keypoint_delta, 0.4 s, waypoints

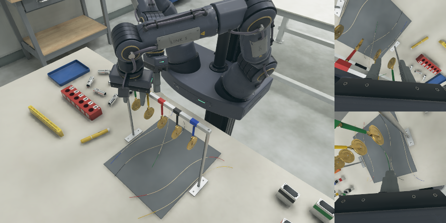R -39 581 677, 4 92 -39, -44 37 82, 0. L -103 517 552, -4 98 18, -98 -8 17, 42. Base. Camera 1654, 0 72 70, 100 0 0

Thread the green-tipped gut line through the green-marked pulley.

R478494494507496493496495485 L500500500 B500500500
